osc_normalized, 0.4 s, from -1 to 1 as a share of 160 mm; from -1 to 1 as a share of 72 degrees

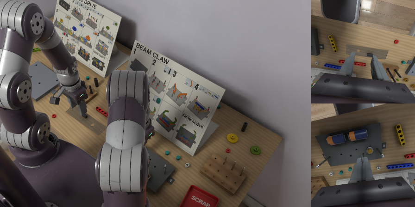R 341 28 91, 0 0 -100, 1 100 0, 5. L 289 299 132, -1 -1 -100, 0 100 -1, 45. Base. Camera -68 -377 1029, 49 40 -78, 64 -77 0

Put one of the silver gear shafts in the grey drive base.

[0.004, 0.004, -0.017, 0.000, 0.000, 0.000, 0.99, 0.000, 0.000, 0.000, 0.000, 0.000, 0.000, 0.05, 0.000, 0.000, 0.000]
